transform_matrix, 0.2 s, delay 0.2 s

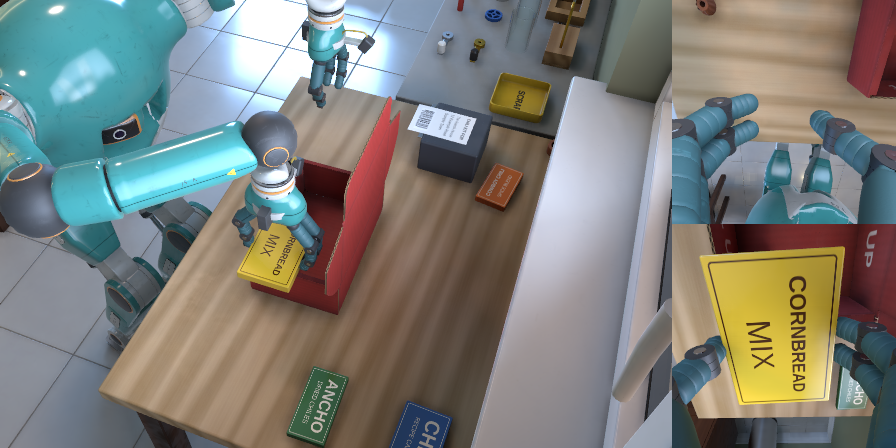R 588 -130 134, -1 0 -100, 97 22 0, 79, tips 0 -52 145, 12 44 146, -12 44 147. L 464 193 161, 0 0 -100, 20 -98 0, 40, tips 0 29 146, 12 -28 147, -12 -28 147. Base. Camera 1011 -631 1000, -34 53 -78, 84 54 0
right matrix: -0.225 0.974 -0.006 0.588 0.974 0.225 0.003 -0.130 0.004 -0.005 -1.000 0.134; gripper: 0.079; thumb: 0.000 -0.052 0.145; index: 0.012 0.044 0.146; middle: -0.012 0.044 0.147
left matrix: 0.980 0.197 0.000 0.464 0.197 -0.980 0.003 0.193 0.000 -0.003 -1.000 0.161; gripper: 0.040; thumb: 0.000 0.029 0.146; index: 0.012 -0.028 0.147; middle: -0.012 -0.028 0.147
base: 0.000 0.000 0.000

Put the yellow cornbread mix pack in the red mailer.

right matrix: -0.212 0.977 0.004 0.579 0.977 0.212 0.007 -0.023 0.006 0.006 -1.000 0.116; gripper: 0.064; thumb: 0.000 -0.040 0.145; index: 0.012 0.033 0.145; middle: -0.012 0.035 0.146
left matrix: 0.980 0.197 0.000 0.464 0.197 -0.980 0.002 0.192 0.000 -0.002 -1.000 0.161
